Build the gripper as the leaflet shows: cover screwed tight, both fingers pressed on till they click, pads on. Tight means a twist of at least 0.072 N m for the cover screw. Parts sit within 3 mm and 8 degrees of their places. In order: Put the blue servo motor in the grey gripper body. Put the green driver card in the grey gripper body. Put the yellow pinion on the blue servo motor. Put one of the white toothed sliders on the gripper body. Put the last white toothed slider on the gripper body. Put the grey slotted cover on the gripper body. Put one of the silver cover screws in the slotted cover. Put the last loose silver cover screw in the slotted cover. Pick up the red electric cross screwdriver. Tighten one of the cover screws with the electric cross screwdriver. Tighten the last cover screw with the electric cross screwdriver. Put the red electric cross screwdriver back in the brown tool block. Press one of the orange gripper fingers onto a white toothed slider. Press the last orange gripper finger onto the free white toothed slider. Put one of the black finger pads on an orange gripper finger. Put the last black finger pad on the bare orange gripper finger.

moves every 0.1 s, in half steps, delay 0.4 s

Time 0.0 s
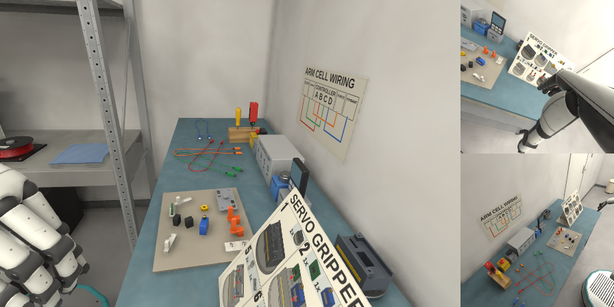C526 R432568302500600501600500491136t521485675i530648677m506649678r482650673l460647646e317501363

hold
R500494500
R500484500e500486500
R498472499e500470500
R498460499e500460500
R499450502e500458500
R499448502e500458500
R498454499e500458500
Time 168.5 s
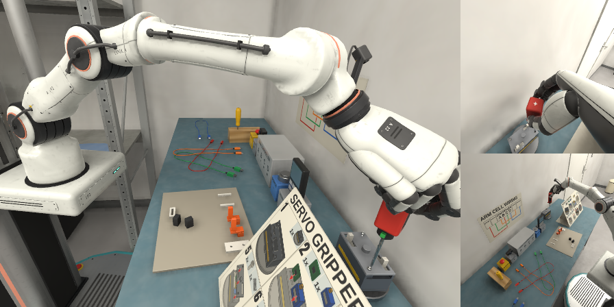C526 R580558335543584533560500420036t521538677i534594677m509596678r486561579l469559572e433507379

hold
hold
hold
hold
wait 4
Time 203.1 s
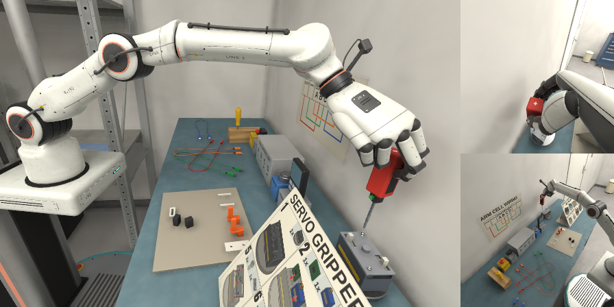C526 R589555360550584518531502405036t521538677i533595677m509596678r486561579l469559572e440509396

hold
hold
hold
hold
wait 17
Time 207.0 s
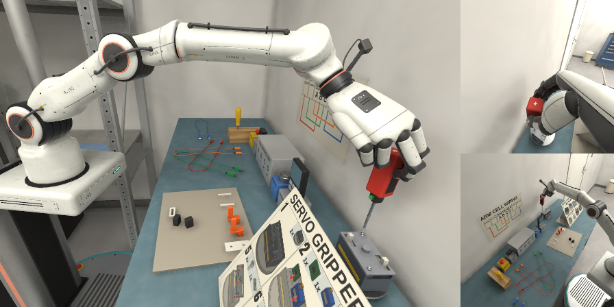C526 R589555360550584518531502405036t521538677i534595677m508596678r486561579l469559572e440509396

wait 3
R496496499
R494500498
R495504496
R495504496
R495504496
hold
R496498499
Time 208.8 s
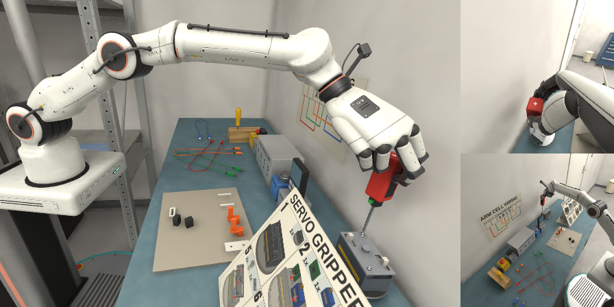C526 R589557359551584518531502405036t521538677i534595677m508596678r486561579l469559572e440508395

hold
hold
hold
hold
hold
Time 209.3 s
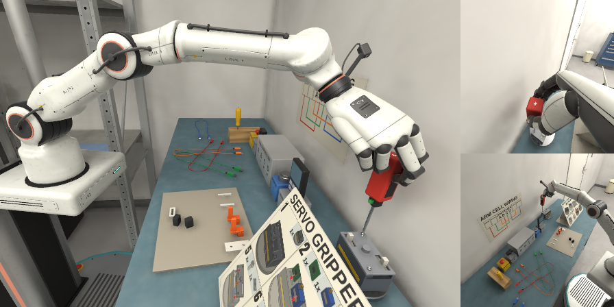C526 R589557359551584518531502405036t521538677i534595677m508596678r486561579l469559572e440508395

hold
hold
hold
hold
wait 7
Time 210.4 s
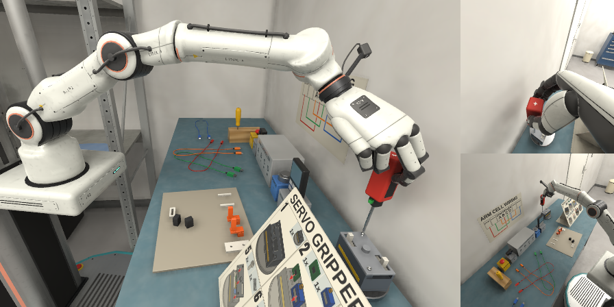C526 R589557359551584518531502405036t521538677i534595677m508596678r486561579l469559572e440508395

hold
hold
Rt503527492i498489497
hold
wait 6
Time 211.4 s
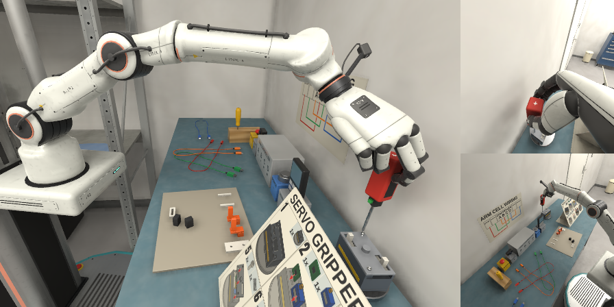C526 R589557359551584518531502405036t521538677i533595677m508595678r486561579l469559572e440508395

hold
hold
hold
hold
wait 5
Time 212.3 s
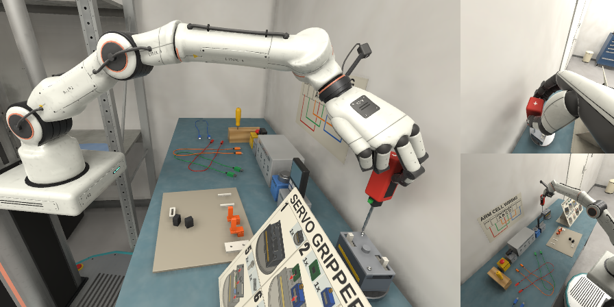C526 R589557359551584518531502405036t521538677i533595677m508595678r486561579l469559572e440508395

Rt501527492
hold
hold
hold
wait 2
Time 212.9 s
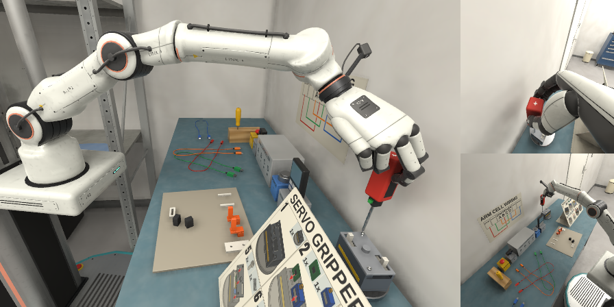C526 R589557359551584518531502405036t521538677i533595677m508595678r486561579l469559572e440508395

hold
hold
hold
hold
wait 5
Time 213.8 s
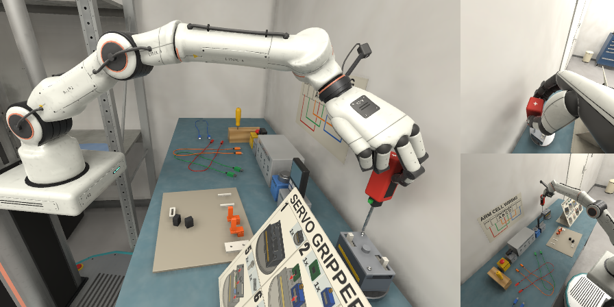C526 R589557359551584518531502405036t521538677i533595677m508596678r486561579l469559572e440508395

hold
hold
hold
hold
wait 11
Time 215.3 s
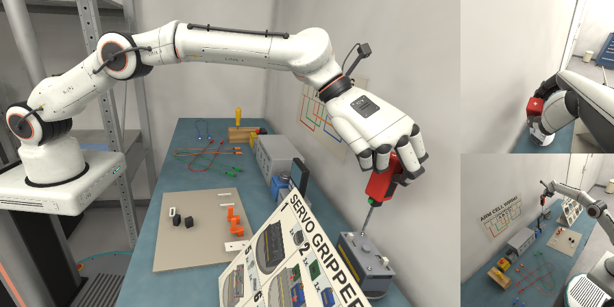C526 R589557359551584518531502405036t521538677i533595677m508596678r486561579l469559572e440508395

hold
hold
hold
hold
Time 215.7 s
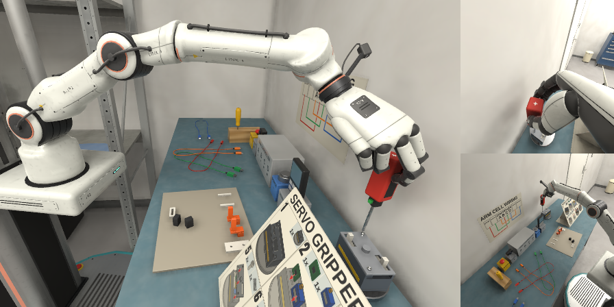C526 R589557359551584518531502405036t521538677i533595677m508596678r486561579l469559572e440508395

hold
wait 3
Rt500527492m500485494
hold
hold
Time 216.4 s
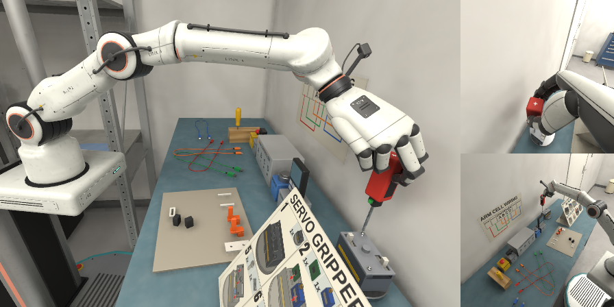C526 R589557359551584518531502405036t521538677i533595677m508596678r486561579l469559572e440508395

hold
hold
hold
hold
hold
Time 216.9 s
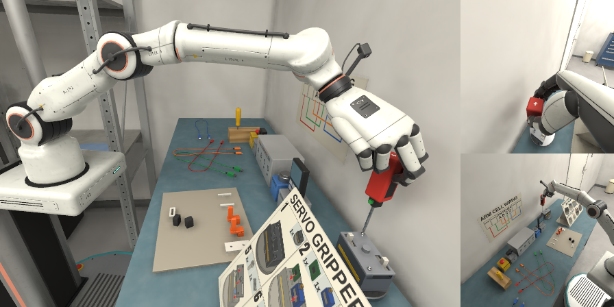C526 R589557359551584518531502405036t520538677i533595677m509596678r486561579l469559572e440508395

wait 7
Rt502527493
hold
hold
hold
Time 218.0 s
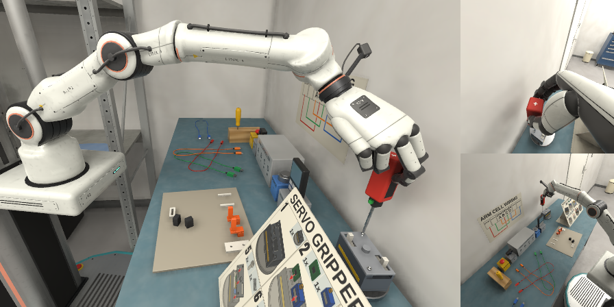C526 R589557359551584518531502405036t520538677i533595677m509596678r486561579l469559572e440508395

hold
hold
hold
hold
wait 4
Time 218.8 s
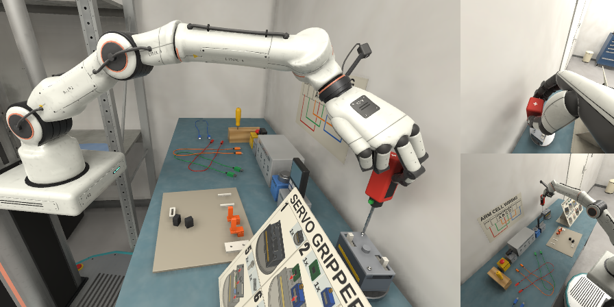C526 R589557359551584518531502405036t520538677i533594677m509596678r486561579l469559572e440508395

Rt503527492
hold
hold
hold
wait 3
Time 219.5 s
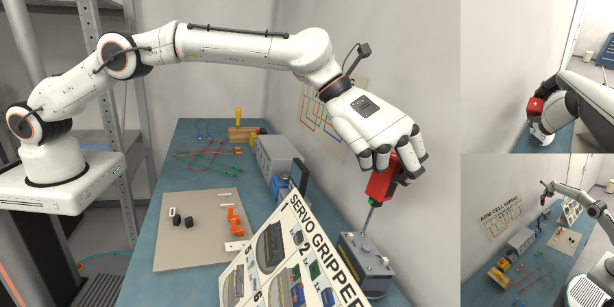C526 R589557359551584518531502405036t520538677i533595677m509596678r486561579l469559572e440508395

hold
hold
hold
hold
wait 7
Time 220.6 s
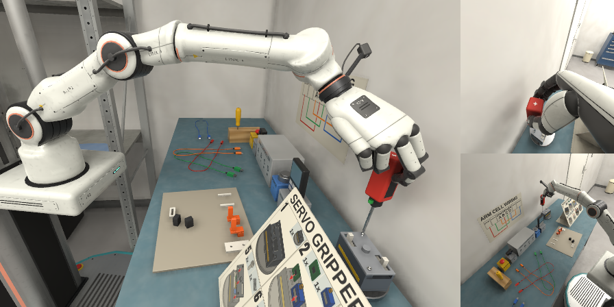C526 R589557359551584518531502405036t520538677i533595677m509596678r486561579l469559572e440508395

hold
hold
hold
hold
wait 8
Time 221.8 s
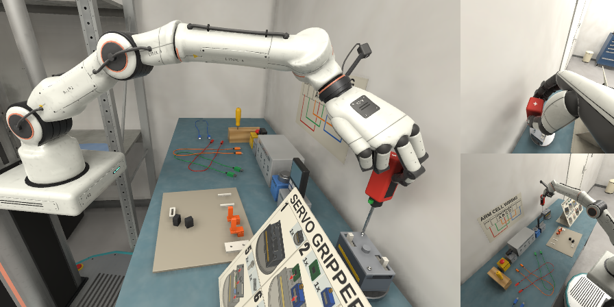C526 R589557359551584518531502405036t520538677i533595677m509596678r486561579l469559572e440508395

hold
hold
hold
hold
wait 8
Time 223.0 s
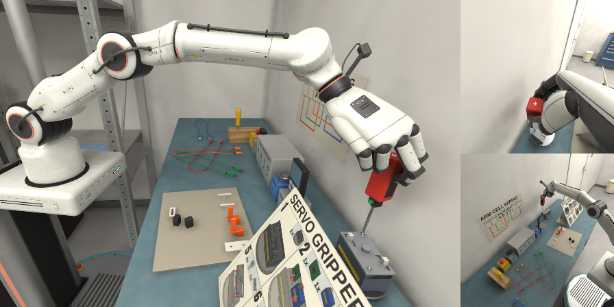C526 R589557359551584518531502405036t520538677i533595677m509596678r486561579l469559572e440508395

hold
hold
hold
hold
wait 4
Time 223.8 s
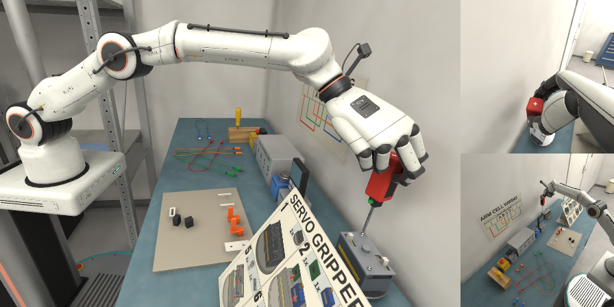C526 R589557359551584518531502405036t520538677i533595677m509596678r486561579l469559572e440508395

hold
hold
hold
hold
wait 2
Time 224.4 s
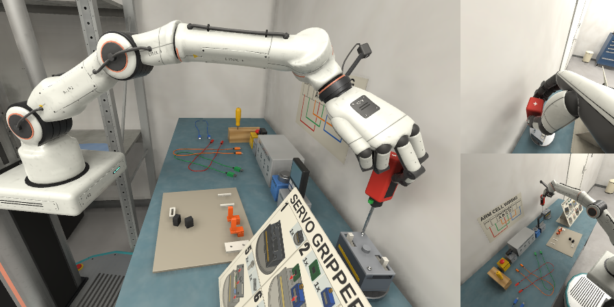C526 R589557359551584518531502405036t520538677i533595677m509596678r486561579l469559572e440508395

hold
hold
hold
hold
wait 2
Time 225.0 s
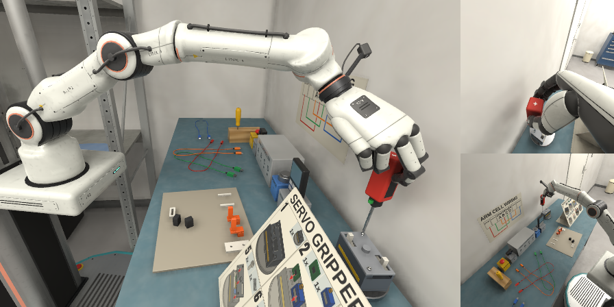C526 R589557359551584518531502405036t520538677i533595677m509596678r486561579l469559572e440508395

hold
hold
hold
hold
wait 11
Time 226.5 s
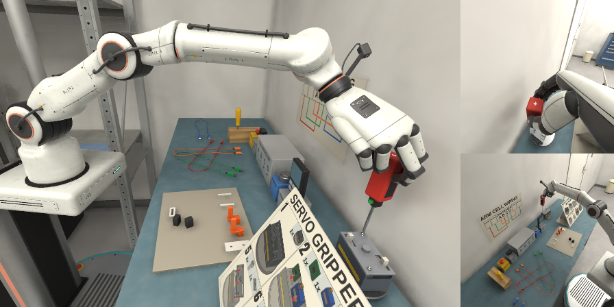C526 R589557359551584518531502405036t520538677i533595677m509596678r486561579l469559572e440508395

hold
hold
hold
hold
hold
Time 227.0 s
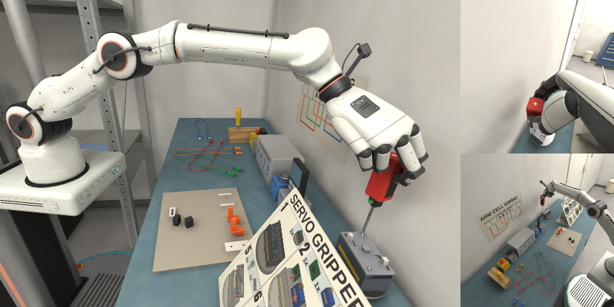C526 R589557359551584518531502405036t520538677i533595677m509596678r486561579l469559572e440508395

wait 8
Rt504528492i500489497
hold
hold
hold
hold
hold
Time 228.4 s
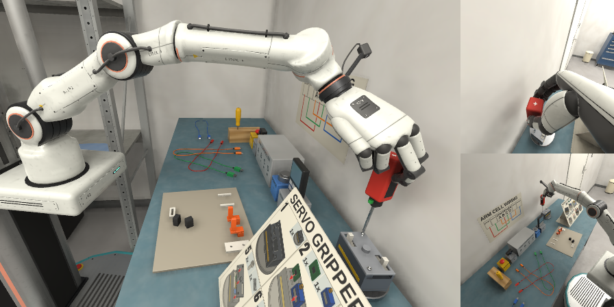C526 R589557359551584518531502405036t521538677i533595677m509596678r486561579l469559572e440508395

hold
hold
hold
hold
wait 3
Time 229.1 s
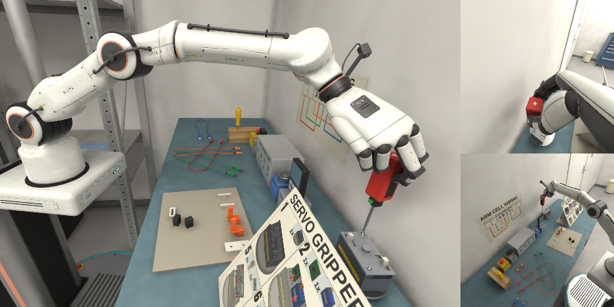C526 R589557359551584518531502405036t522538677i534594677m509595678r486561579l469559572e440508395

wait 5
Rt502528492
hold
hold
hold
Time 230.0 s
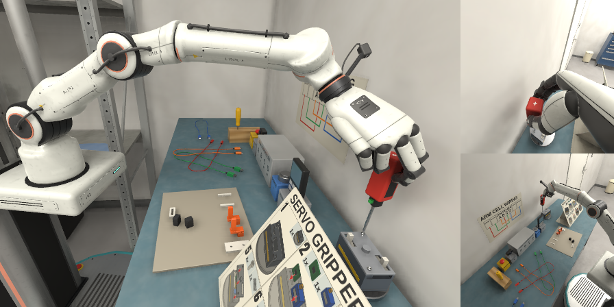C526 R589557359550584518531502405036t522538677i534594677m509595678r486561579l469559572e440508395

hold
hold
hold
hold
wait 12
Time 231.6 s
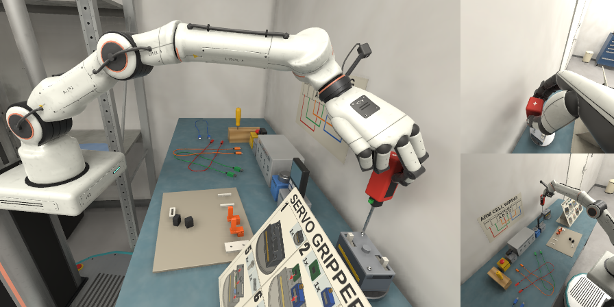C526 R589557359551584518531502405036t521538677i534594677m509595678r486561579l469559572e440508395

hold
hold
hold
hold
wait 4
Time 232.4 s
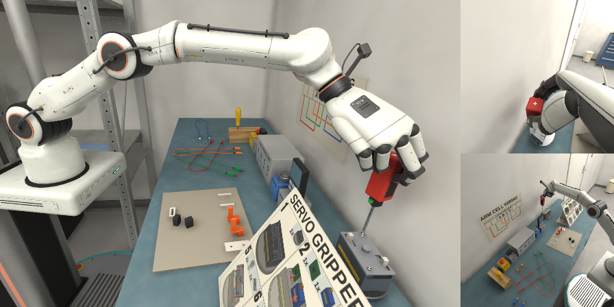C526 R589557359551584518531502405036t521538677i534594677m509595678r486561579l469559572e440508395

hold
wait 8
R497496501
R499496502
hold
